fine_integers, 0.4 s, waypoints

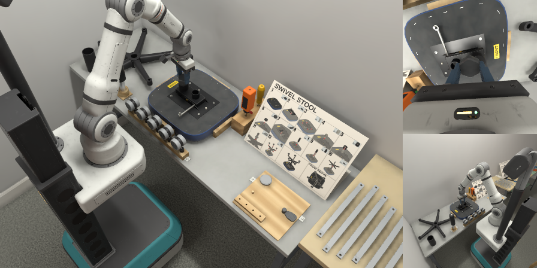R 530 87 859, 0 0 -100, 11 99 0, 43. Base. Camera -239 -814 1965, 43 44 -79, 72 -70 0
52960,8683,85858,-1803,-31326,44,4287,0,0,0

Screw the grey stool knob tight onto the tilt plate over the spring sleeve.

53296,9126,85776,-1590,-31335,76,3292,17,2,-1
